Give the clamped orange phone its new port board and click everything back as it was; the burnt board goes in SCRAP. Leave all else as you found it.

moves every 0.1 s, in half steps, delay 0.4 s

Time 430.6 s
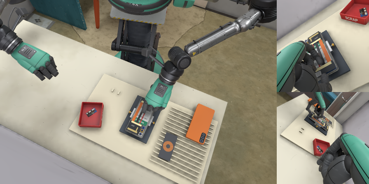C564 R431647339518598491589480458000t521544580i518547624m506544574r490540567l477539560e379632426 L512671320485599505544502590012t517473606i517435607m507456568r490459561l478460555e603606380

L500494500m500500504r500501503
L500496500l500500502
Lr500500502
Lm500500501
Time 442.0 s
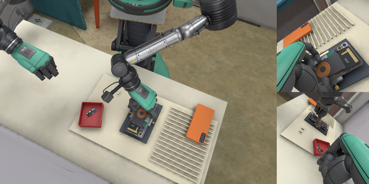C564 R431647339518598491589480458000t521544580i518547624m506544574r490540567l477539560e379633426 L506671310493599486411500546022t517479607i517428607m506456569r490459561l479460555e559599364

L501494501i500500501r500501501
L501490501i500501500
L500488500
L500490500
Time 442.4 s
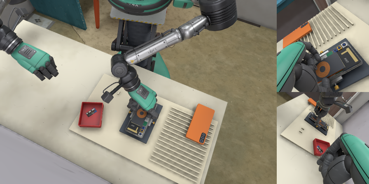C564 R431647339518598491589480458000t521544580i518547624m506544574r490540567l477539560e379633426 L506671310493599487411500546027t516482607i516424608m506456574r490459565l478461559e559600364

hold
hold
L500498500
hold
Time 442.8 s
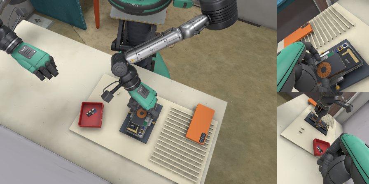C564 R431647339518598491589480458000t521544580i518547624m506544574r490540567l477539560e379633426 L506669310493599487411500546027t516482607i516424608m506456574r490459566l478461559e560599365

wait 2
L501498501499496501500t501494500i501506500
L503498503497492500500t502489500i502511500
L503500503497492500500t501495499i501505498m500500499
Lt500503500i500501500m500500501
Lt500499500i500503500
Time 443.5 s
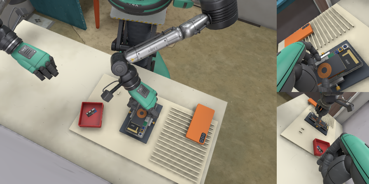C564 R431647339518598491589480458000t521544580i518547624m506544574r490540567l477539560e379633426 L506669310493599487411500546026t516482607i516425608m506456574r490459566l478461559e560599365

Lt500497500i500502500m500500501
Lt501491497i502511496m500500497r500500498l501500498
Lt500499500i500501500m500500499r500500501l501500500
Lt500499500i500500501r500500501
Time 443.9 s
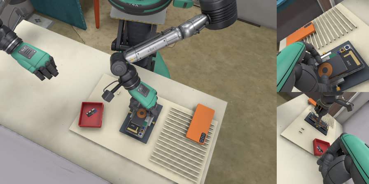C564 R431647339518598491589480458000t521544580i518547624m506544574r490540567l477539560e379633426 L507669310494599485409501542018t517477606i517432607m506456574r490459566l478461559e559599365

L499500501t501493498i501505498m500500499r500500499l500500499
L499502501t500499501i499499501m500500501r499500500l500500501
L500506500t500501501l500500501
L500508500r500500501l500500501
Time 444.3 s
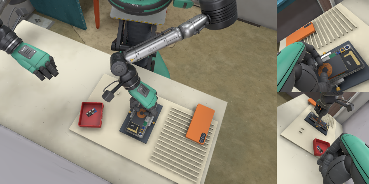C564 R431647339518598491589480458000t521544580i518547624m506544574r490540567l477539560e379633426 L507669310494599485409501542009t517471606i518438606m506457573r490460566l479461559e559599365

L501508501
L501508501
L501512501
L500520500i500499500
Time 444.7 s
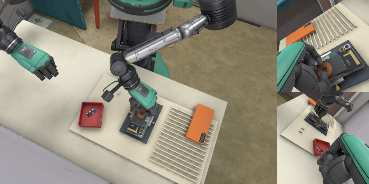C564 R431647339518598491589480458000t521544580i518547624m506544574r490540567l477539560e379633426 L507670310494599485409501542008t517470606i518436608m506457574r490460566l479461560e559599364

L500526500t500501501
L501530501
L503534500
L501534499t499501502
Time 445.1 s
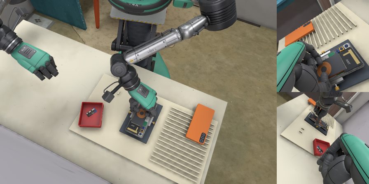C564 R431647339518598491589480458000t521544580i518547624m506544574r490540567l477539560e379633426 L507671310494599484409501542009t518470606i518436607m506457574r490460566l479461560e559600364

L501530499t500498501i500502500m500500499r500500499l500500499
L503518500t500495500i500506499m500500497r500500497l501500497
L503506500t500492499i501509498
L504494499i501507499m500500497r500500497l501499497e500492503
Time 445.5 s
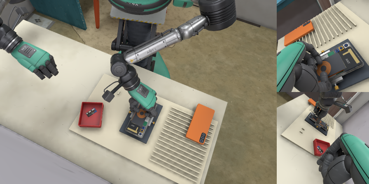C564 R431647340518598491589480458000t521544580i518547624m506544574r490540567l477539560e379633426 L506671310493598483409501542009t518469604i518434606m506457574r490460566l479461559e559600364

L503484497t500496500m500500497r500500497l501500497e500486506
L500474500t500508504i499493504m500500502r500500502l500500502
L500476503m500500502r500500502l500500502
Lt499507502m500500502r500500502l500500502
Lm500500503r500500502l500500502
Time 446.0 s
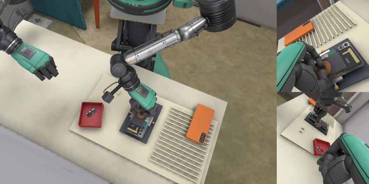C564 R431647338518598491589480458000t521544580i518547624m506544574r490540567l477539560e379632426 L507671310494599485409501542000t518462603i519442604m506457570r490460562l479461556e559599364

L500500500
hold
L503494500
L511482500
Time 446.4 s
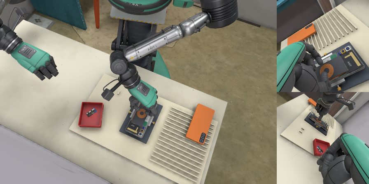C564 R431647339518598491589480458000t521544580i518547624m506544574r490540567l477539560e379632426 L507667310494599485409501542009t517470606i518435608m506457572r490460564l479461558e559598365

L528474500503500500500
L561478499506500497500
L595486497510500496500e572488516
L623492497513500493500e587490524
